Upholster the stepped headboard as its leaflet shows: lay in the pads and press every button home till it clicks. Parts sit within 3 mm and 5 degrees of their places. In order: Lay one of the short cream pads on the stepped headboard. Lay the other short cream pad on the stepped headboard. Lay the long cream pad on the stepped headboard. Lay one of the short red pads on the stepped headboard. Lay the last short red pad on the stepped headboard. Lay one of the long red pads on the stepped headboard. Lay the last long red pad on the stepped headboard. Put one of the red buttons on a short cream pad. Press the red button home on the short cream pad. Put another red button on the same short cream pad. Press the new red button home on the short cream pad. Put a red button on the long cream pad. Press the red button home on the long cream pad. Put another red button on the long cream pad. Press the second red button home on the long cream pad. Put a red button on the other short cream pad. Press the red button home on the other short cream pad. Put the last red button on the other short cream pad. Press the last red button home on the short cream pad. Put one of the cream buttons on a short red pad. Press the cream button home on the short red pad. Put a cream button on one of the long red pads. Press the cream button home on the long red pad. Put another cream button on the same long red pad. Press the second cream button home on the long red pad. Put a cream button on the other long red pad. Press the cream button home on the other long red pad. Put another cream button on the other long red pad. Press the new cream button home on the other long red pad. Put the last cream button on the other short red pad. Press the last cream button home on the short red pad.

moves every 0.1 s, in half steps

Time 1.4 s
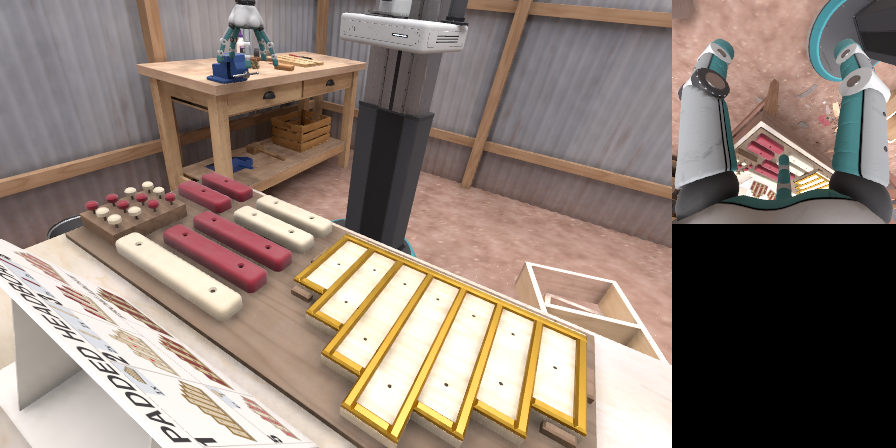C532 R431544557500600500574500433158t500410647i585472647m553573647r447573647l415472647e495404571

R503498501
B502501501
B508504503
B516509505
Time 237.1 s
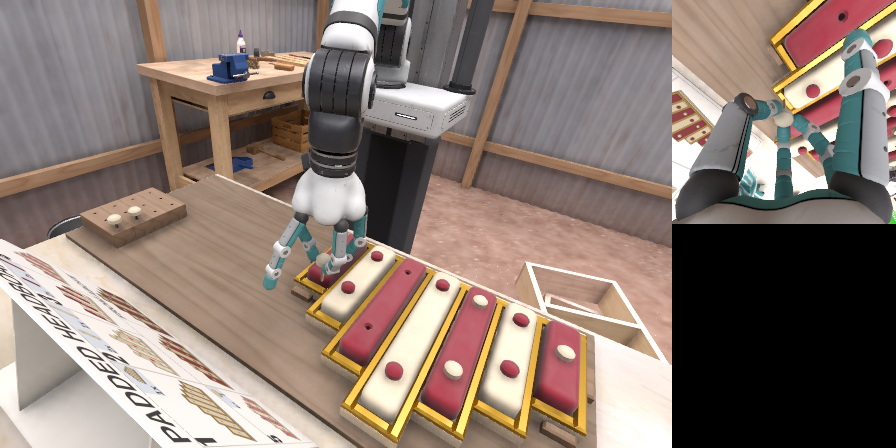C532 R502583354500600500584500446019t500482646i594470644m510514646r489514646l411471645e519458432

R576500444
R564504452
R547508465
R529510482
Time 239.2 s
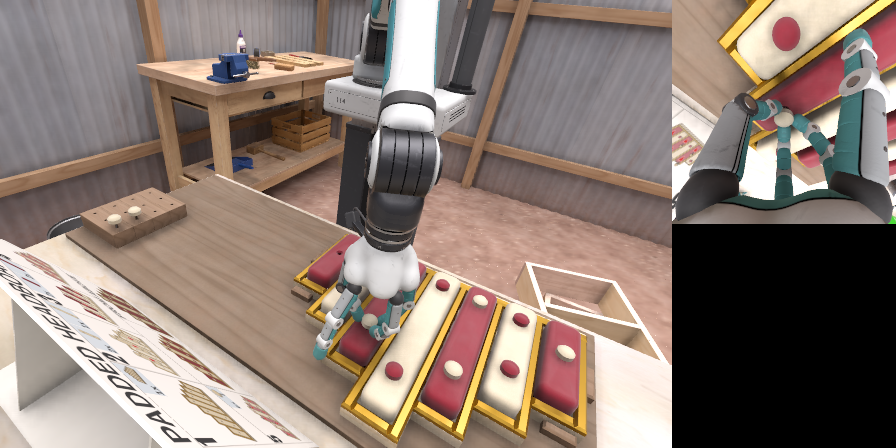C532 R521599339500600500585500447019t500482646i594470644m511514647r490514646l411471645e526473420

Rt500502499m499498499r501498499
Rt500499500m500501500r499500500
Rr499501500
Rm501501500
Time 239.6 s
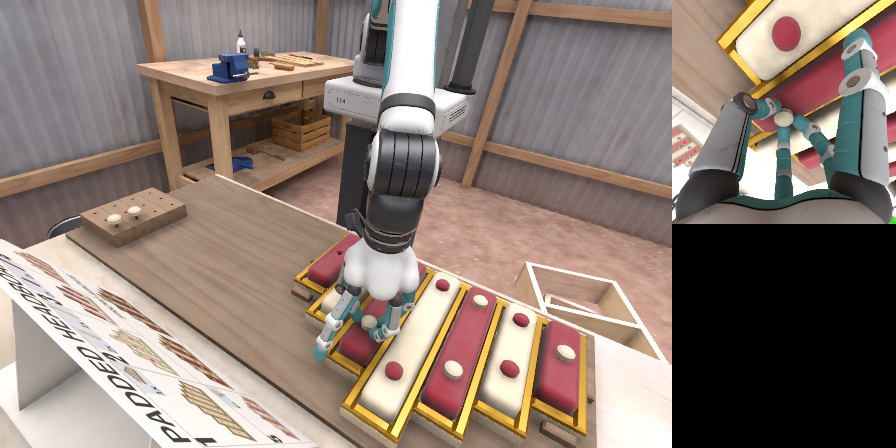C532 R521599339500600500585500447022t500480646i594470644m511515647r489515646l411471645e526474420

Rt500499500m501501500r500501500
Rt500497500m502502500r498502500
hold
Ri506498496m502503500r498502500l492497496
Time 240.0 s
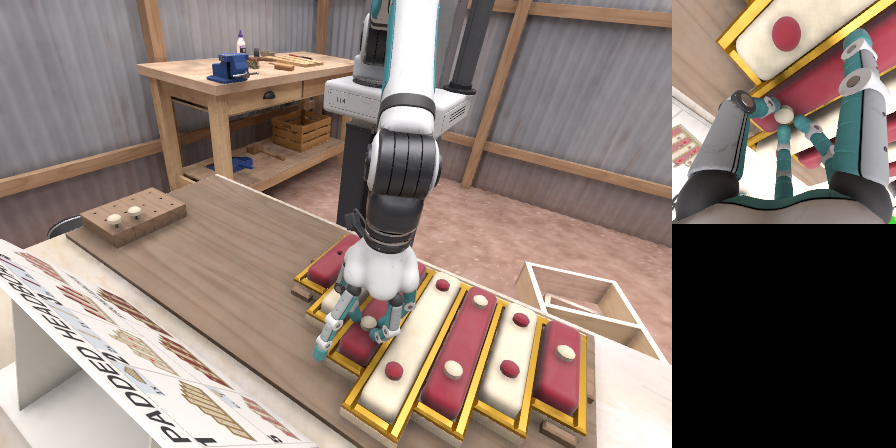C532 R521599339500600500585500447027t500478646i594470644m513517647r487517646l411471645e526474420

Rt500499500i510497493r499502500l487496492
Ri514495490l484495490
R499488506t500499500i511496492l487496491
R499478506t500501500i510497492m498498499r501499500l488496490
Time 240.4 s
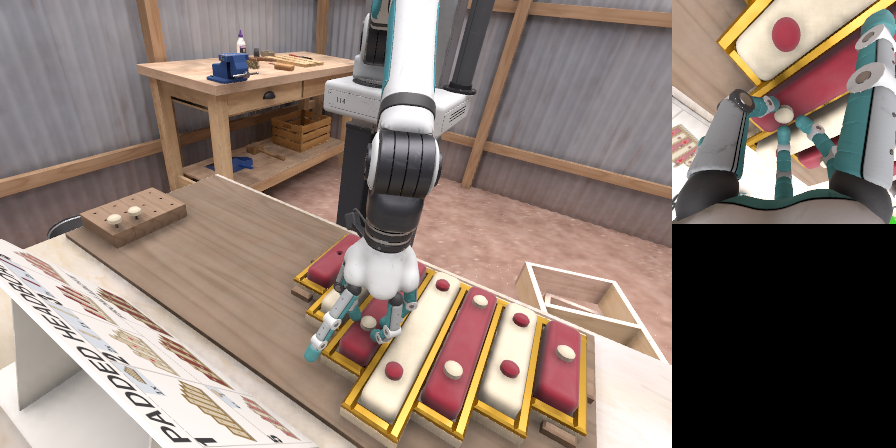C532 R521599340500600500585500447030t500477646i607465634m514519647r486519646l395466636e526473420

R499478506t500504500m496496499r503497500
R498486504m497496500
Rt500505500i502499498m497496500r503496500
Rt500504500m497496500r502496500
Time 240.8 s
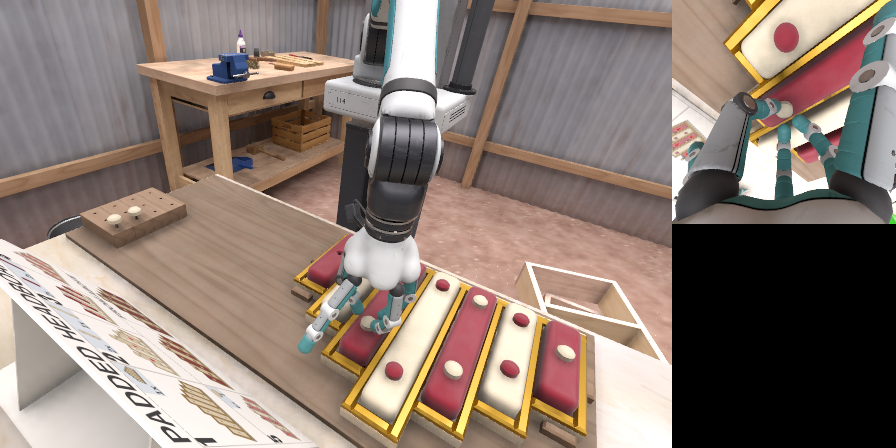C532 R521596340500600500585500447022t500481646i612464630m511515647r489516646l388463629e526471421

R501500502t500504500r502496500
R501504502t500502499m499498499r501499499l500500501
R499508503t500505498i498501501m497496498r503496498l502501502
R499510503t500499500i500500499m500499500r501500500l500500501
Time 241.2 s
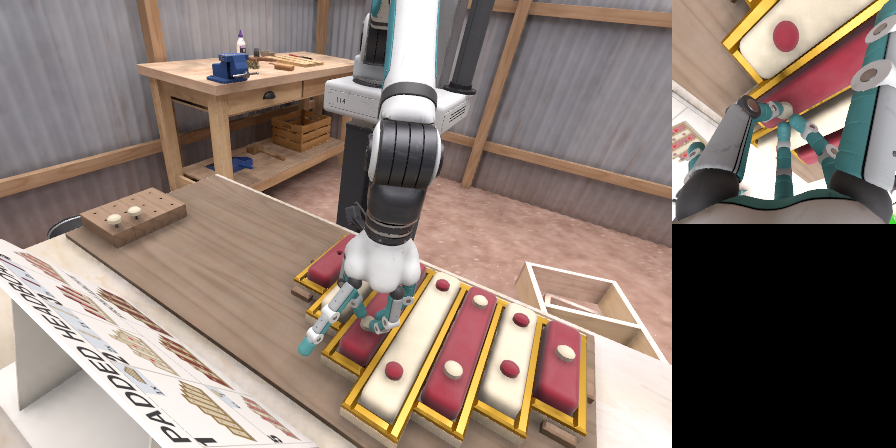C532 R521597340500600500585500447013t500486645i612464630m508512646r491512646l387463629e526472421

R499510503t500502499i499500500m499498499r502498499l501500501
R499510503t500503499i500500499m498498499r501498499l505501504
R500514504i499500500l506502505
R499516503l506502505
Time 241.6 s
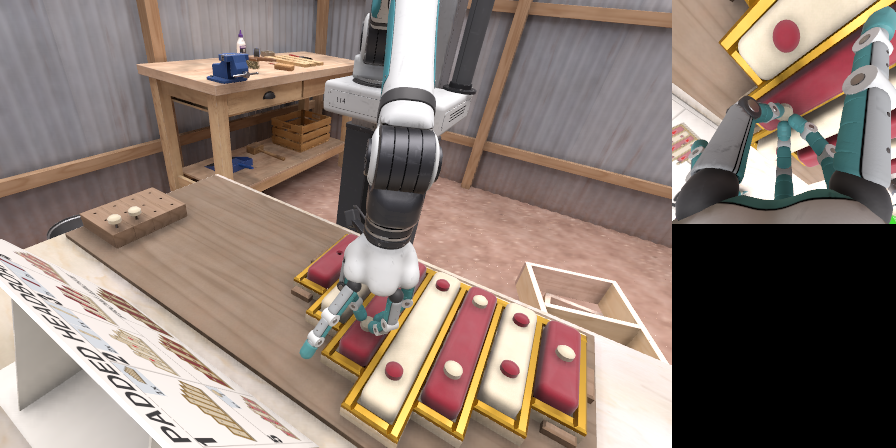C532 R521598340500600500585500447011t500487645i606466635m508511645r492511645l392465633e526473420

Ri501500499l505502504
Rr501498499l505502504
hold
hold
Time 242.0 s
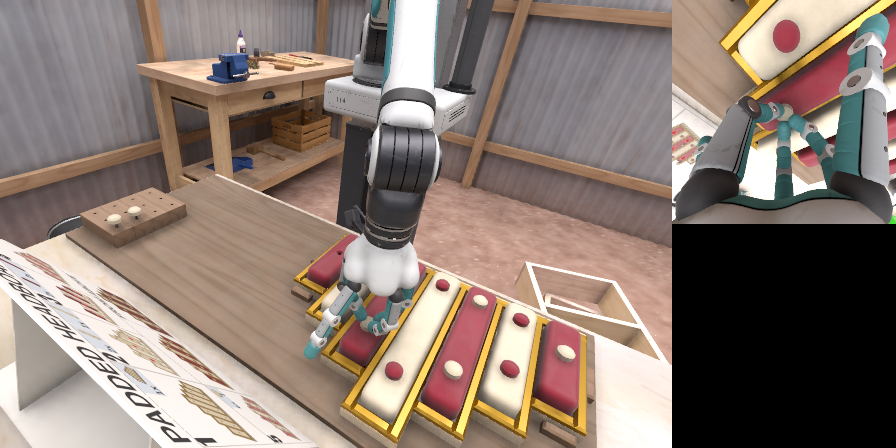C532 R521598340500600500585500447011t500487645i603467637m508511646r492511645l397467637e526473420

R498494504i503499498l502501501
R491476508t500502499m499498499r501499499l501500501
R461462520t500500499i501500499m500499500r500499500l499500500
R430460535t500495501i502499498m502503501r498503501l495498496
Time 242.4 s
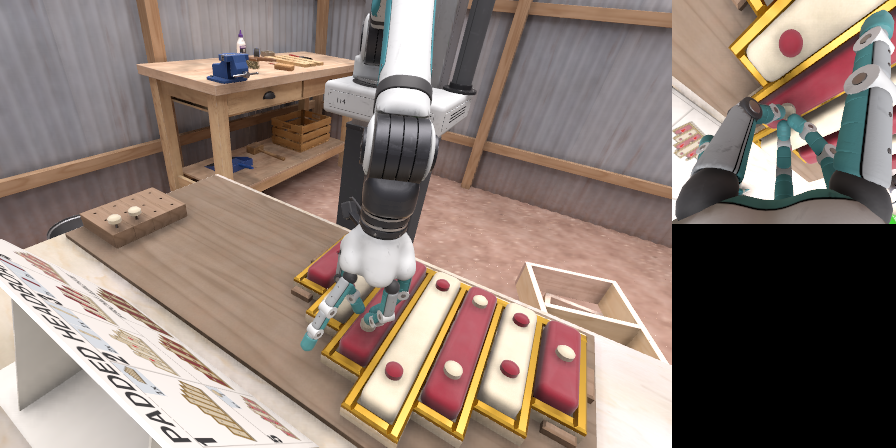C532 R517594341500600500585500447008t500489644i605466636m508510645r493510644l398467638e524469423

R411472543t500491502i505498496m505507501r495507502l493498494
R408488545t500491502i507498494m505507501r495507502l492497493
R406496543r496506501l493498494
R406498543i504499497
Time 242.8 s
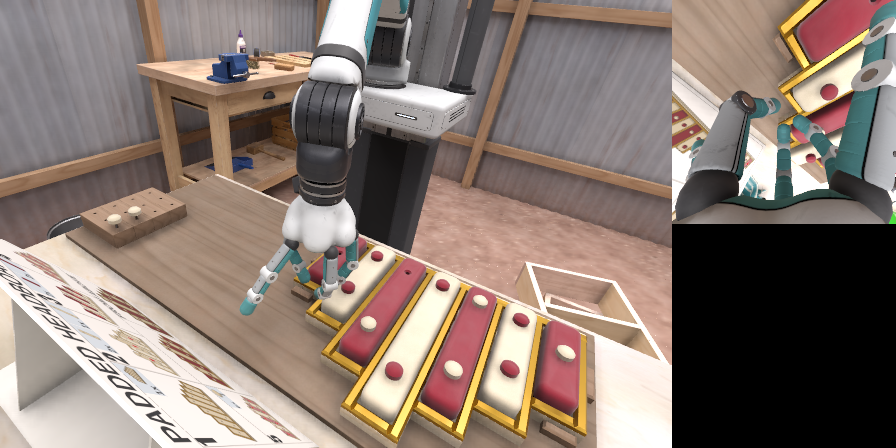C532 R500591349500600500585499447024t500480646i610464632m512516646r488516646l391465632e515464428

R406498546i502499498m501502500l498499498
R406498546t500499500
R406498546
R406500546i502499498
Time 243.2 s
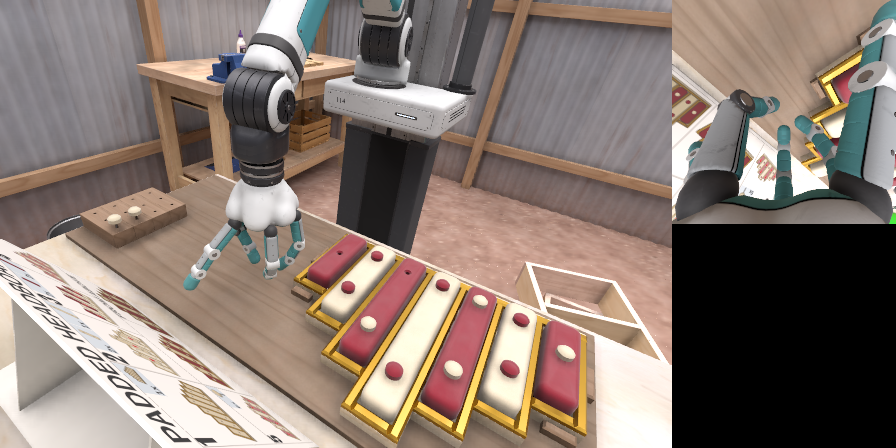C532 R476591360501600500585499447029t500478646i611464631m513518646r487518646l388463630e505462433

R406500546
R406498546
R406498543i501500499
R406500543
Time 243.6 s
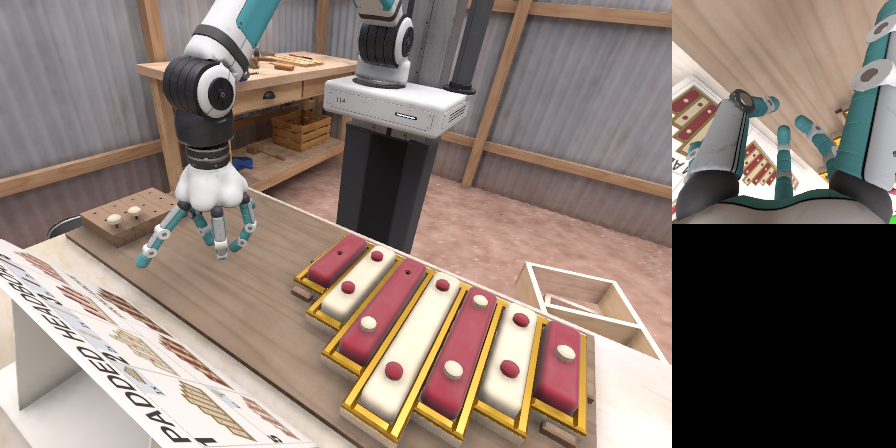C532 R458590369500600500585499447029t500477646i613463629m513518646r487518646l388463629e495463437

R406500546
R406498546
R406498543
R408500545i502499498
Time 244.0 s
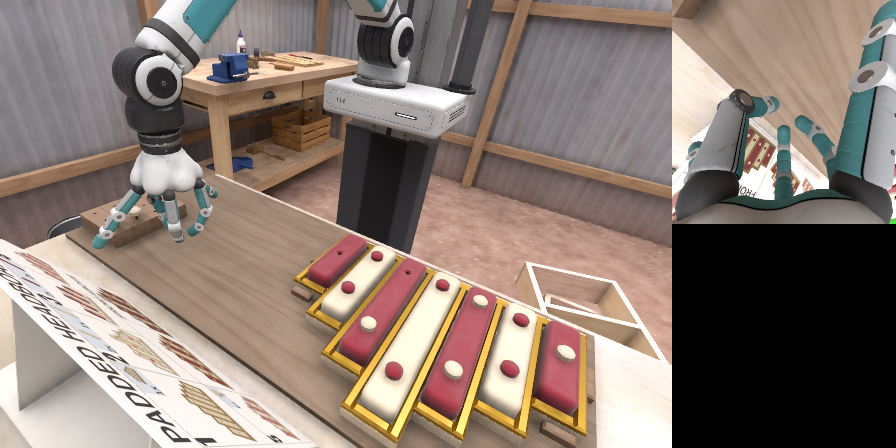C532 R434591379501600500585499447029t500477646i611464631m513518646r487518646l388463629e485466441

R406498546
R405498544
R405498544
R409500544
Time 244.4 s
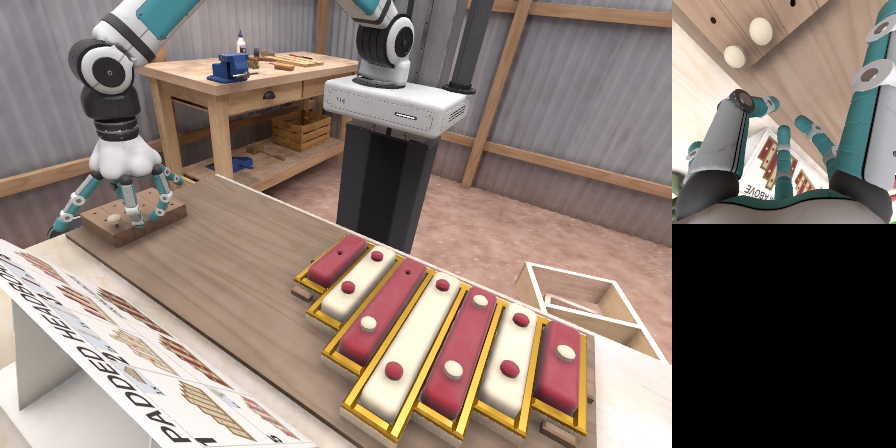C532 R416591387500600500585500447029t500477646i613463629m513518646r487518646l388463629e475471446

R419502540
R430504535l499500500
R450508525
R469510515
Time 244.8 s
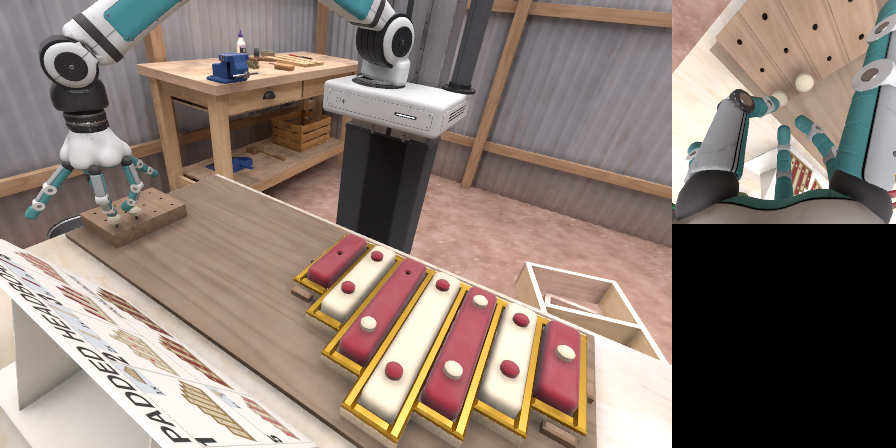C532 R398592396501600500585499447029t500477646i613463629m513518646r487518646l387463629e467478449

R485506507
hold
hold
hold
R501512502
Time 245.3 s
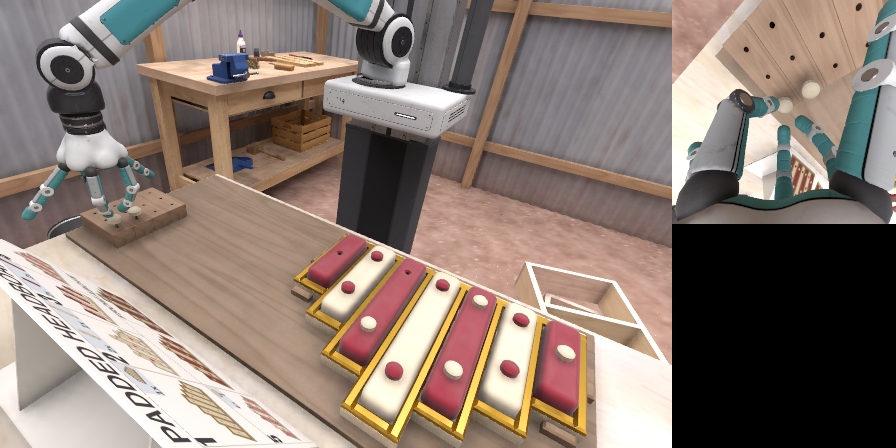C532 R396593396500600500585500447029t500477646i613463629m513518646r487518646l387463629e467480449

R501526502
R501530502
R501526502
R499518503
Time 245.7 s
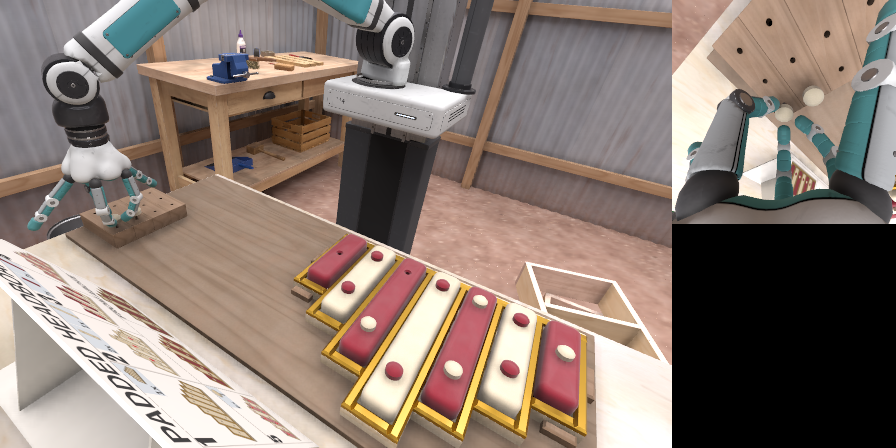C532 R396599396500600500585500447029t500477646i613463629m513518646r487518646l387463629e465483448

R498508501
R499504503
hold
R499500503
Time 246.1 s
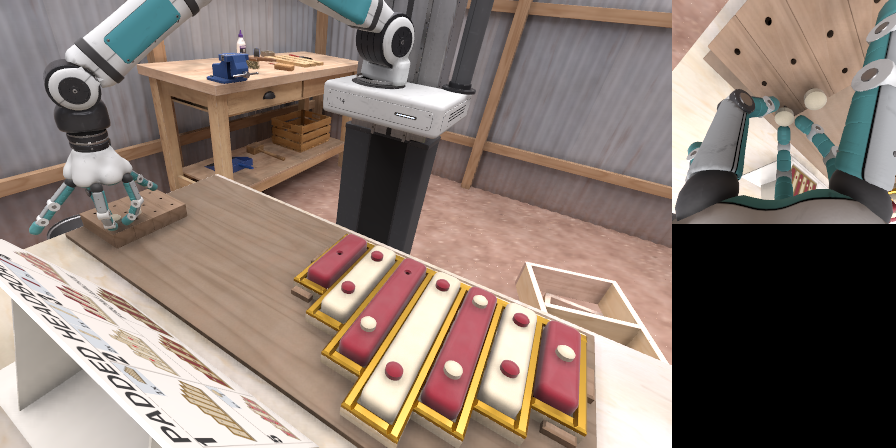C532 R396600396500600500585500447029t500477646i613463629m513518646r487518646l387463629e465484448

Rt500501500m499499500r501499500
Rt500505500m497496500r503496500
hold
Rt500501499m499499499r501499499
Rt500504498i498501502m498496498r502497498l503501502
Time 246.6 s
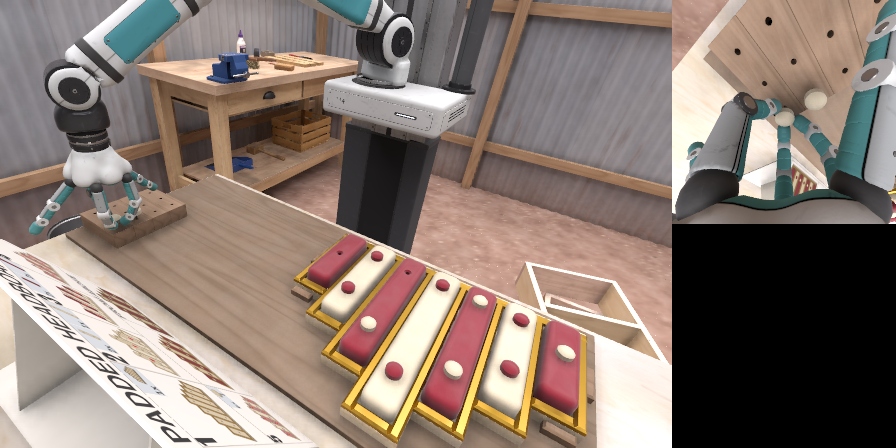C532 R396600396500600500585500447023t500480646i613463629m511516646r489515646l387463629e465484448

Rt500508496i495502504m496494497r504495497l506502505
Rt500509496i493502506m495493497r505494497l506502505
Ri494502505m495494496l506502505
Ri494502505m495493496r504494497l506502505
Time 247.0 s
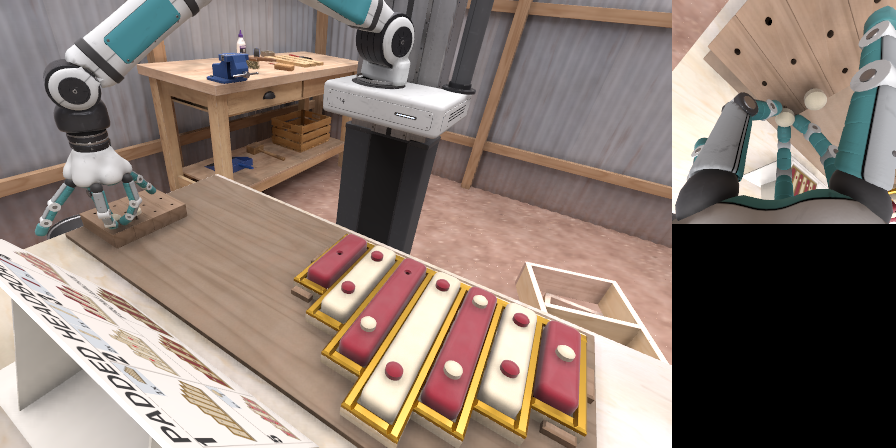C532 R396600396500600500585500447019t500482646i606465635m511515646r490514646l394466635e465484448

Ri494502505l506502505
Ri494502504l506502504
R499494503t500505498i494502504m497496498r502497498l506502504
R499476503l507502504
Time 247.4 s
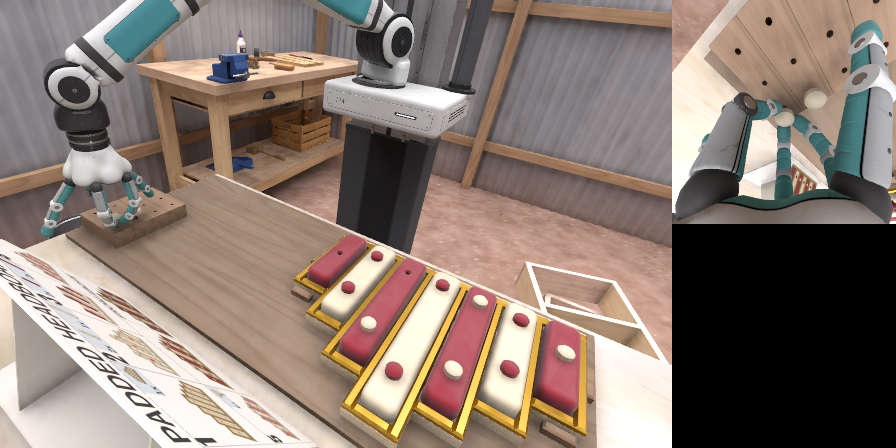C532 R396600396500600500585500447020t500482646i599468640m511515646r490514646l401468640e465484448

R501456502i495502503l507502504
R506438501r503497498l506502503
R516432499i496501502l505502502
R549444495i497501502l504501502
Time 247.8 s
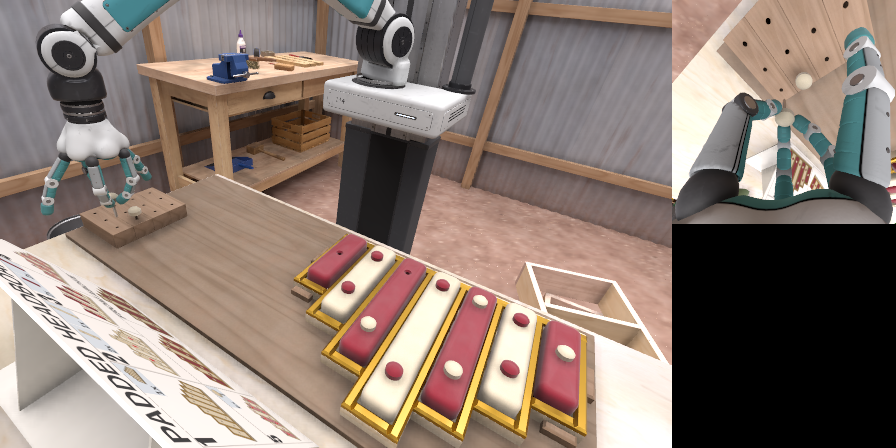C532 R399586396500600500585500447020t500482646i594469643m511515646r490514646l409471644e469475450

R583462490
R602480485
R606492484
R607498486
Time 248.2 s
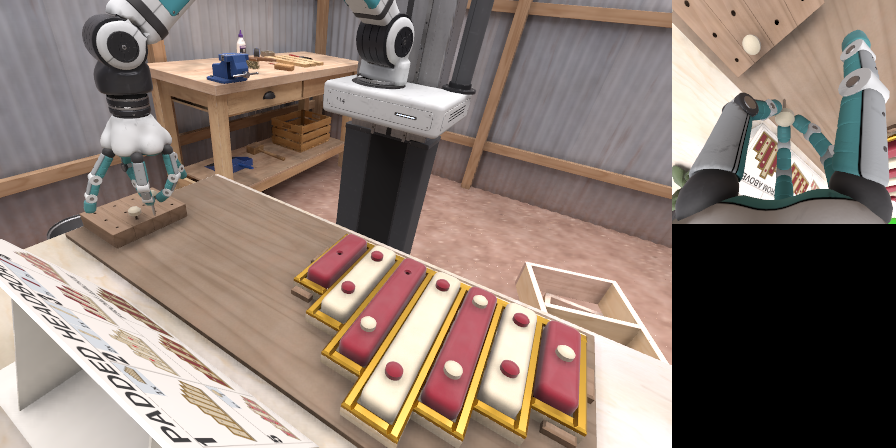C532 R419583393499600500585500447020t500482646i593470644m511515646r490514646l411471645e480462450

R607498486t500506497i501500499m497494497r503496497
R607498486t500505498m498495498r503496498
R607498486i500500499
R607500486t500506497i498500501m497495497
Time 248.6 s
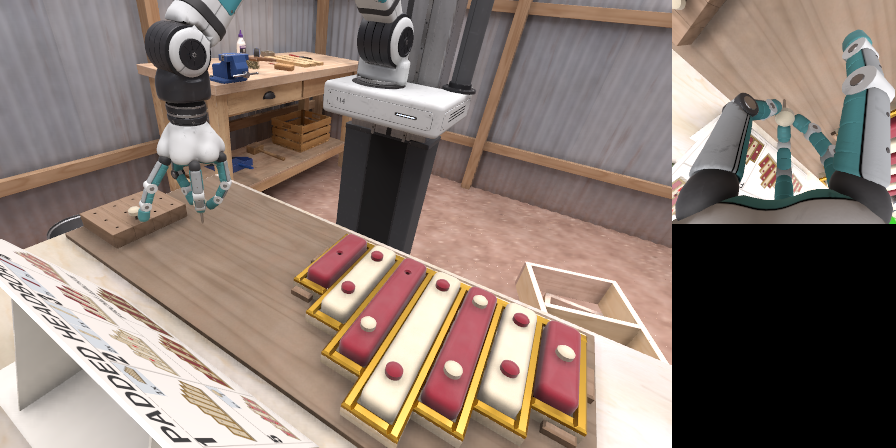C532 R446583389499600500585500447020t500482646i593470644m511515646r490514646l411471645e492453449

R606500484i497501501
R606498484
R606498484
R607498486i499500500m496495497r503496497
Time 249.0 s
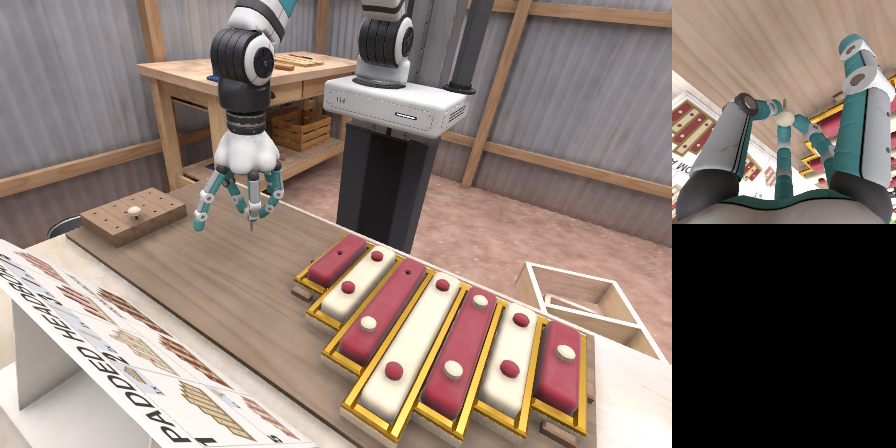C532 R468583385499600500585501447020t500482646i590471645m511515646r490514646l411471645e503448448

R607498486
R606498484t500507496m496494497r504495497
R606500484t500508496
R607500486m495494496
